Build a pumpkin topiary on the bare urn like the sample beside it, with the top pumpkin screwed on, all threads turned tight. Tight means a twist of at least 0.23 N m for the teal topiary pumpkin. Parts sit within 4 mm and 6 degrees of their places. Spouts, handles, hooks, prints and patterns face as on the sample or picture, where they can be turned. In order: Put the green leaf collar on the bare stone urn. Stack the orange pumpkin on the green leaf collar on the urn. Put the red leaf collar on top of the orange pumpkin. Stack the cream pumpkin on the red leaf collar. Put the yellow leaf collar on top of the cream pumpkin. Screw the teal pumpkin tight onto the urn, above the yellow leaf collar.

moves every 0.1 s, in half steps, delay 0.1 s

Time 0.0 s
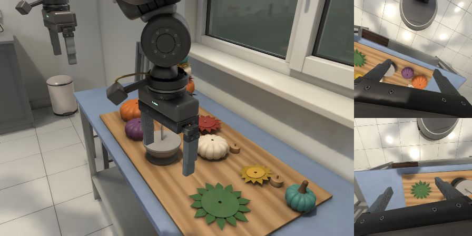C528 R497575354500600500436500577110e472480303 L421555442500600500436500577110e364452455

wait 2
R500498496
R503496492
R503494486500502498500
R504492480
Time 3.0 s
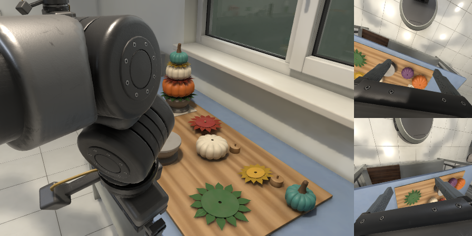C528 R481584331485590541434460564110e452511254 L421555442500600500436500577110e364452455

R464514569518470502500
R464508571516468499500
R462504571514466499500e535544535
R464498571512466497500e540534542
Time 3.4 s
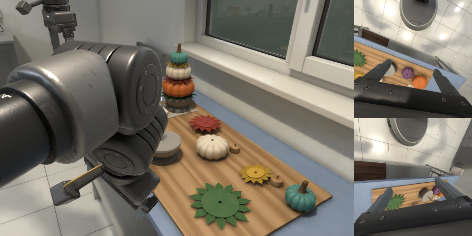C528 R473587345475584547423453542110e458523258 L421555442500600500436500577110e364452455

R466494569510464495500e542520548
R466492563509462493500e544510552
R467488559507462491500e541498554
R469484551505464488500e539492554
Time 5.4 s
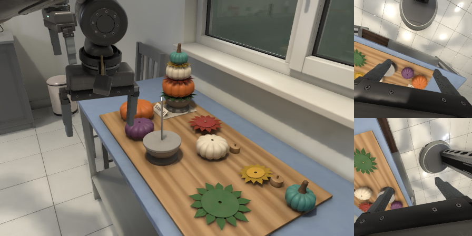C528 R464568368488599509413493451110e477492301 L421555442500600500436500577110e364452455

R513480487491492487500e485458511
R511482487493494489500e485464509
R509484489495496492500e488470505
R509486489495496492500e490474503
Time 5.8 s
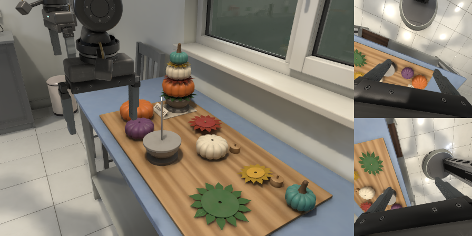C528 R466564365495600503415498447110e474483303 L421555443500600500436500577110e364452455

R509490491497498494500e490480505
R507492495496498496500
R502494496
hold
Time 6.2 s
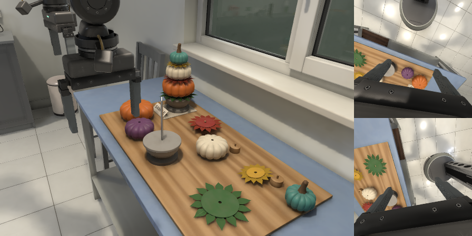C528 R468562363499600500416500445110e472479303 L421555442500600500436500577110e364452455

hold
hold
R500504500 L500504500
R500516502e500516502 L498516500e500516500
R500530502e498532500 L498532500e498532500
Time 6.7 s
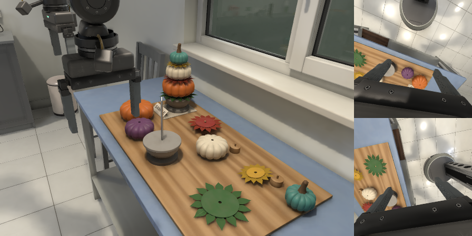C528 R468563363499600500416500445110e472479304 L421555442500600500436500577110e364452455

R500544500e500544500 L500544500e498544500
R500554500500500498500e502550500 L502552500e504548502
R500554500e504550502 L500554500e504548502
R500546500e500546500 L500548500e502546500
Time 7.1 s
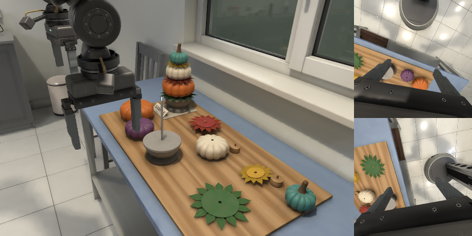C528 R468573363500600500416500445110e472487304 L421565442500600500436500577110e364460455

R500544500e500544500 L500546502e500546500
R498544500e500544500 L498544500e500544500
R500542500e500542500 L498542500e498542500
R500542500e500544500 L500542500e498542500
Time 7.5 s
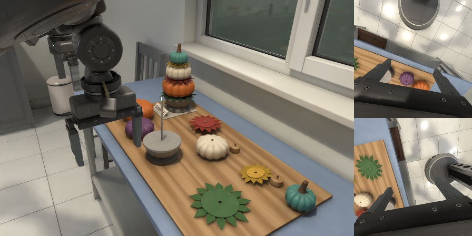C528 R468582363500600500416500445110e473497304 L421575442500600500436500577110e365470456

R500542500e500544500 L500542500e498544500
R498542500e500544500 L500542500e500544500
R498540500e498542500 L500540500e498542500
R500532500e496536498 L500532500e494538497
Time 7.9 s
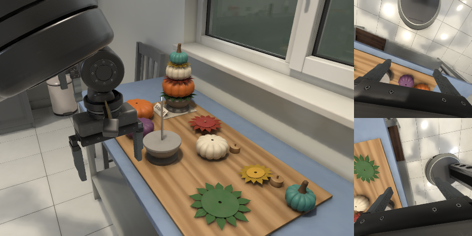C528 R468591363500600500416500445110e473506304 L421584442500600500436500577110e365479455

R500520500e496524498 L500518500e494526497
hold
L498500500
hold
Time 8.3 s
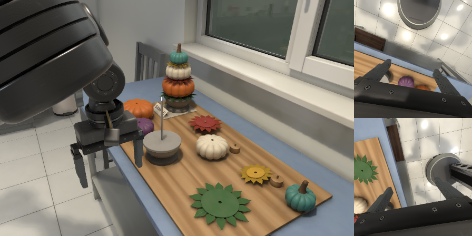C528 R468594363500600500416500445110e472511304 L421587442500600500436500577110e364484455

hold
hold
R511508509
R524516518500500500481
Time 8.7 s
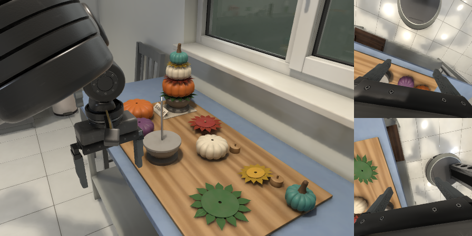C528 R468594364500600500416500445110e472511304 L421587442500600500436500577110e364484455

R543528532
R558538545498500500463
R573548555
R583554562498500498468e521524576
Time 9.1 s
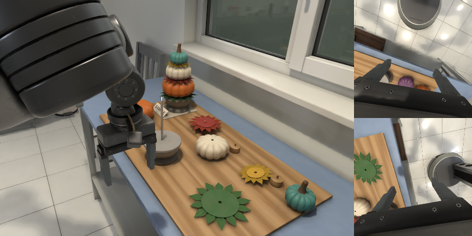C528 R478601371500600499417499445086e475514311 L421587442500600500436500577110e364484455

R589558566e519528584
R588558568e516534588
R588558568500500498500e512538591
R590558568498500496500e510550593
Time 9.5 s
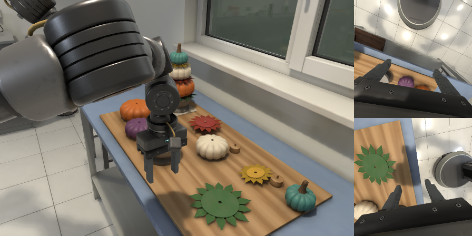C528 R496612384500600498416499445061e479520328 L421587442500600500436500577110e364484455

R591558566e508564593
R585558564
R579550559500500498500
R569544554e483568601
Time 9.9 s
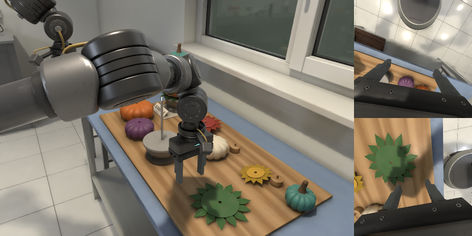C528 R513624397501600497416499445061e481532348 L421587442500600500436500577110e364484455

R553534541e480562585
R534524527500500498500e483544559
R519510514e489520531
Re495512514
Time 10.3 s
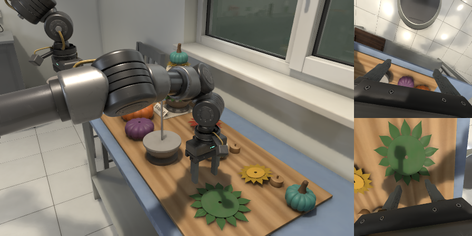C528 R523631405501600496416499445061e477543365 L421587443500600500436500577110e364484455

R500498502500500498500
R500500500
hold
hold
R496510502
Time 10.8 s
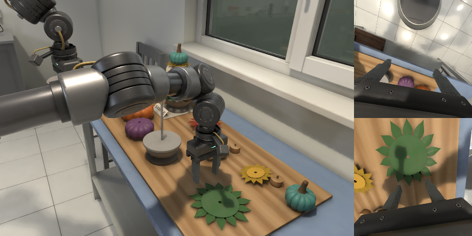C528 R524631405502600496416500445061e476545367 L421587442500600500436500577110e364484455

R493524505
R491540507
R493546509
R495542506
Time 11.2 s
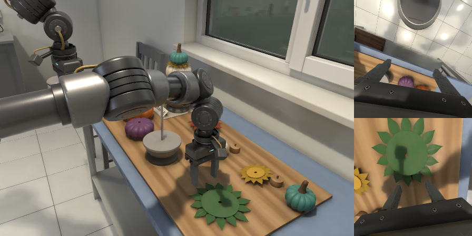C528 R523635406502600496416500445061e477548368 L421587442500600500436500577110e364484455

R498530502
R498516500
hold
R498502500500500500497
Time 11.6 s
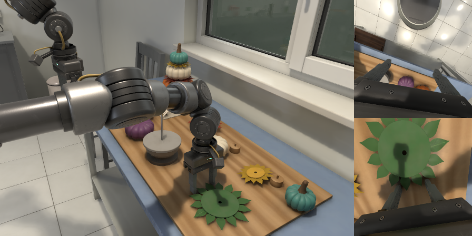C528 R522642406502600496416500445061e476552369 L421587442500600500436500577110e364484455

hold
R500502500
R500502500500500500497
hold
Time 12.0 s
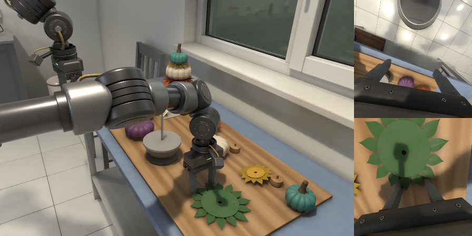C528 R522642406502600496416500445058e476552369 L421587442500600500436500577110e364484455

R500502500500500500497
hold
R500502500500500500497
hold
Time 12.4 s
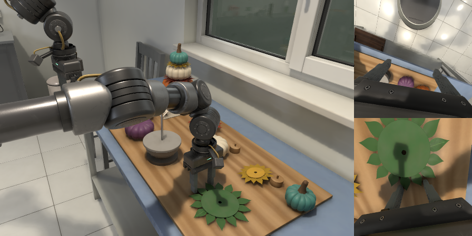C528 R522642406502600497416500445052e476552369 L421587442500600500436500577110e364484455

R500502500500500500497
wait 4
R500486500500498500500
R496466502500494500500
R484438505498482498500
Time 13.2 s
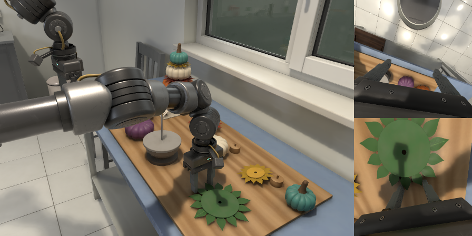C528 R522641407502600496417500445049e476552368 L421587442500600500436500577110e364484455

R465420507498468498500
R447408509496448496500
R435406506496432496500
R435406506496424496500
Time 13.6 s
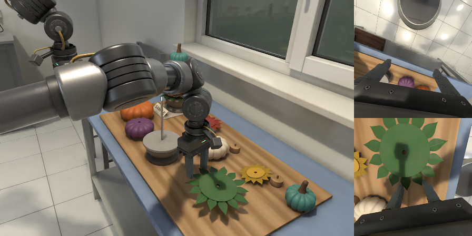C528 R516626408505600496431500427049e477538363 L421587442500600500436500577110e364484455

R440406503496422496500
R446404501497420494500
R452404498499420494500
R460402496499420494500
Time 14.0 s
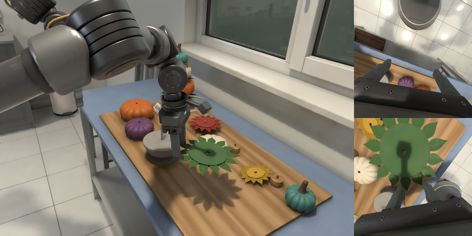C528 R503607409511599498480500402049e474520355 L421587442500600500436500577110e364484455

R468408497501424494500
R478418500500432496500
R486430501500442498500
R492448501500456498500
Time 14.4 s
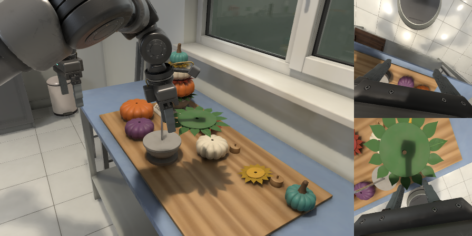C528 R496588408515599506534500406049e470506346 L421587442500600500436500577110e364484455

R496466502500470498500
R498482502
R500494502500496500500
hold
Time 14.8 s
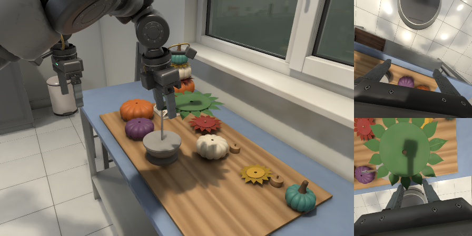C528 R495580409515599509555500416049e467501343 L421587442500600500436500577110e364484455

hold
hold
R489500513502500500496
R475500528502500500509
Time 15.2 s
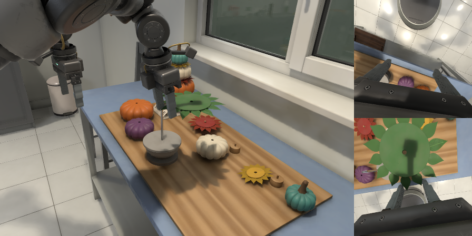C528 R495580409514599509555500416049e467501343 L421587442500600500436500577110e364484455

R457502550
R444504565
R435504575500502500500
R433504576
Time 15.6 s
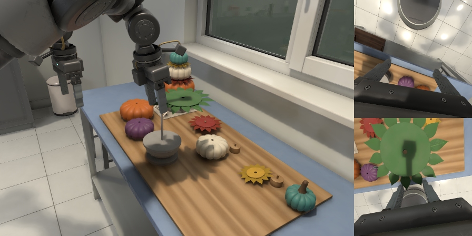C528 R487580418514598510555500416049e465501351 L421587442500600500436500577110e364484455

R437504573e466498567
R446506563
R466514539
R484524517
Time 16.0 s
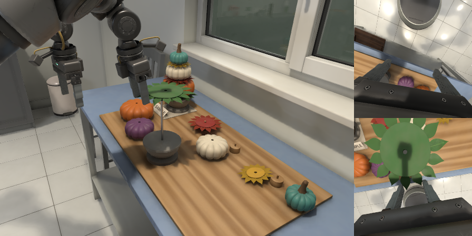C528 R475581432515598510554500416049e459501365 L421587442500600500436500577110e364484455

R498526502
R502524498
R500520500
R498518500
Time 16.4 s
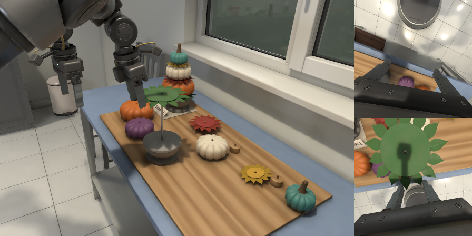C528 R473586435514598510554501416049e460504367 L421587442500600500436500577110e364484455

R498510500
R500504500
hold
hold
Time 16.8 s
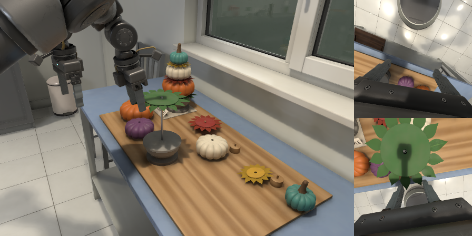C528 R473589435514598510554501416049e460505367 L421587442500600500436500577110e364484455

hold
R496506500
R496512500
R498522500
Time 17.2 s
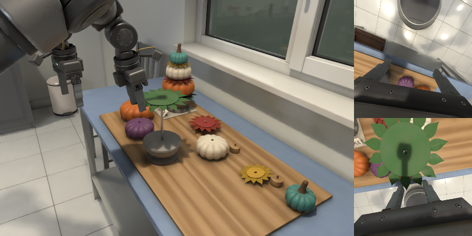C528 R473589435514598510554501416049e461506367 L421587442500600500436500577110e364484455

R500530500
R498536500
R498536498
R500536498500500500497
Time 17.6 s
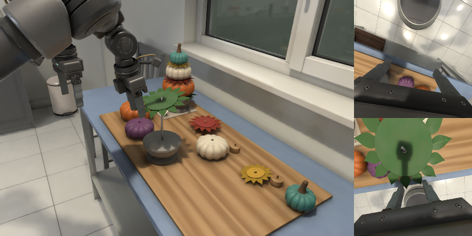C528 R472595435514598510554501416048e462509368 L421587442500600500436500577110e364484455

R500536500
R500536500500500500496
R500536500
R500532500500500500497
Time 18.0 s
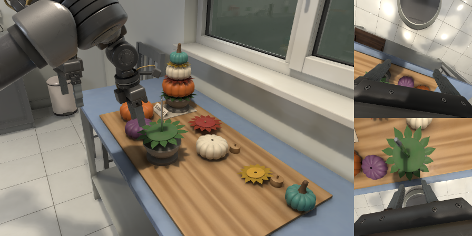C528 R472602435514599510554501416044e464513369 L421587442500600500436500577110e364484455

R500520500
R500506500500500500497
hold
R500500500500500500522
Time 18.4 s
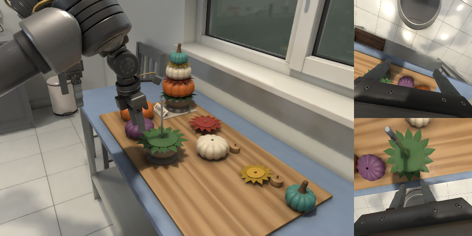C528 R472607435514599510554501416038e466516370 L421587442500600500436500577110e364484455

R500500500
hold
hold
hold
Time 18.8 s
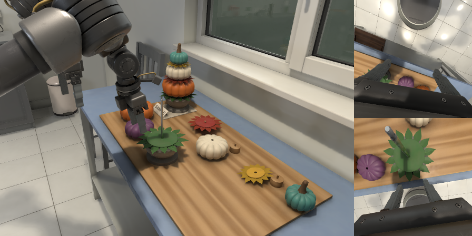C528 R472607435514599510554501416060e466516370 L421587442500600500436500577110e364484455

hold
R494484497500498500500
R486470495500494500518
R468466493498474502500
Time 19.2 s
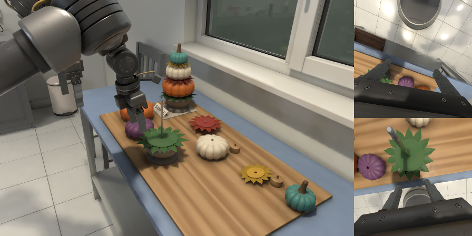C528 R472605435514599510555501416060e465516370 L421587442500600500436500577110e364484455

R450476496495450506540
R438500500491426507535
R432522502489410507500
R427536504488400505500e481500530
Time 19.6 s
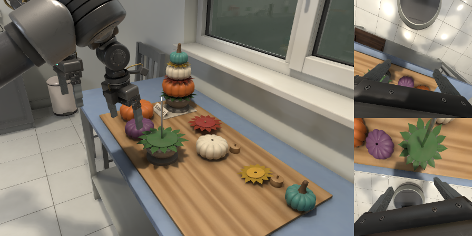C528 R461602434507599510583500445110e464512368 L421587442500600500436500577110e364484455

R429534504488402503500e475498538
R436530502488410501500e470498542
R448526501490424501500e471498538
R464520499494448501500
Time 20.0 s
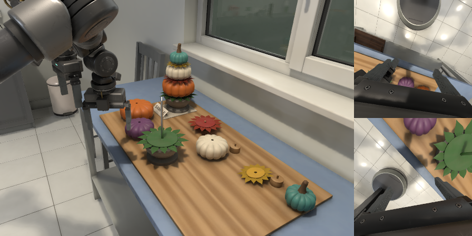C528 R448609435500600503600500507109e459511376 L420588442499600500437500578110e364484455

R478514496498474498500
hold
hold
hold
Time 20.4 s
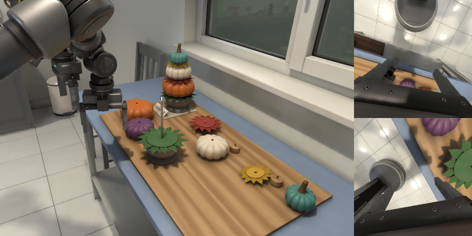C528 R445610435496600499597504522108e456512379 L419588441497600499440499580110e364484455

B501500500
B507500502
B518500506
B532500511
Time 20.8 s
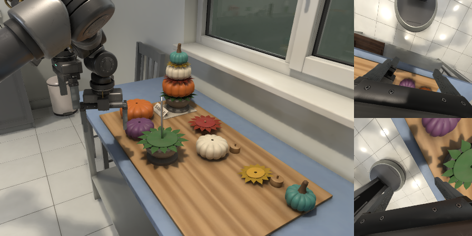C528 R446609436496600499597504523108e457512380 L420588442497600499440499580110e365484455

B544501515
B553501518
B558501518
B562501519
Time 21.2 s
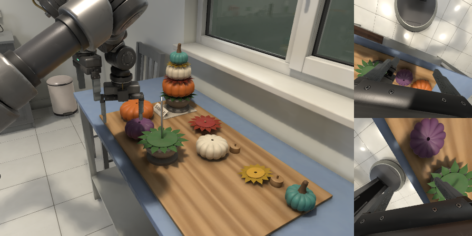C528 R458610455496600499596504527108e470512397 L432588459496600499437499577110e375484468

B563501520
B559501518
B553501517
B545501515
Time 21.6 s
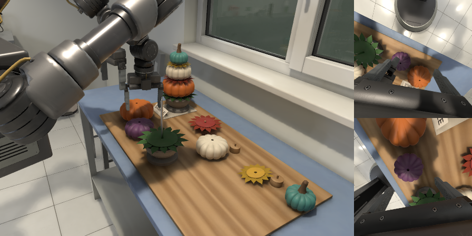C528 R473610480496600498594505533108e488512422 L446588482496600498432499574110e389484488

B534500511
B520500505
hold
hold
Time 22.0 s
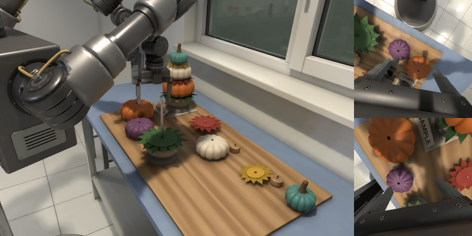C528 R480610492496600498593505535108e498512437 L453588494496600498430499572110e396484499

hold
hold
hold
hold
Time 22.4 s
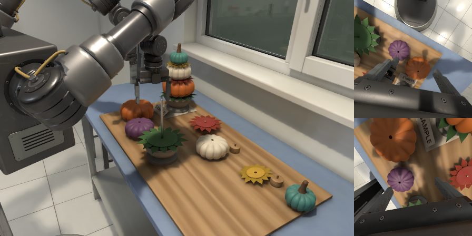C528 R479610491496600498593504535108e498512437 L452588493497600498430499572110e396484499

hold
hold
hold
hold
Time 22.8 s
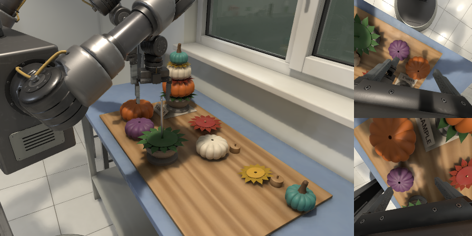C528 R479610491496600498593504535108e498512437 L452588493497600498430499572110e396484499

hold
hold
L511492515
hold
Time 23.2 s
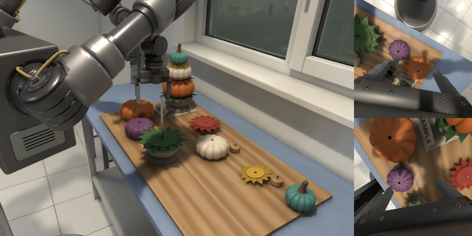C528 R479610491496600498593504535108e498512437 L452588493497600498430499572110e396484499

hold
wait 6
L499490508
L486484503
L469480505503486494500
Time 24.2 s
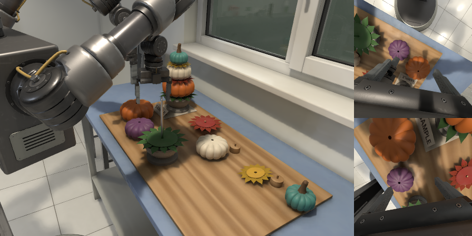C528 R479610491496600498593504535109e497512437 L452588493497600499430499571110e396484500

R500504496507496493500 L456478516501486494500
L444492541498476500500e445494549
L439502573494460503500e443514577
L447516598489446507500e447540604
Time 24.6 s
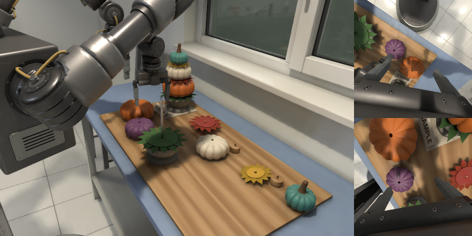C528 R478611490499600500593501537110e497511437 L445585495499600499425500566110e387481504

R500502504 L458528609485438509500e454564616
R493508509506498501500 L483548603481432506500e470584614
R482514519512496503500 L506566591479426506500e486602607
R471522530522496506500 L532584567480428504500e508610587
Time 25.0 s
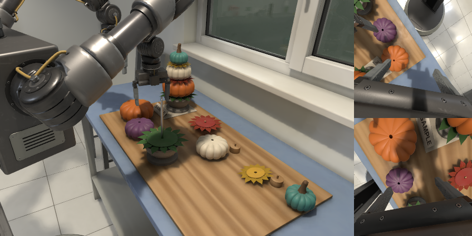C528 R478611491500600502593500538110e498512437 L435590517497599487404501526110e377493527

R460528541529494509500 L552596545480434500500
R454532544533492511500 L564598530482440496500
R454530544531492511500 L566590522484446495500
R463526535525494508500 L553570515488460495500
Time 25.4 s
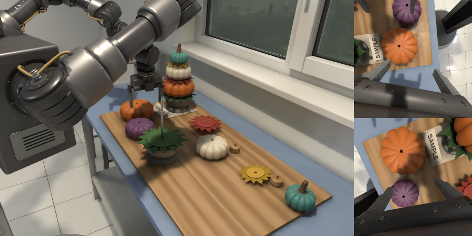C528 R470617499494598520591497542110e502518437 L444609529505596473402499478110e380516542

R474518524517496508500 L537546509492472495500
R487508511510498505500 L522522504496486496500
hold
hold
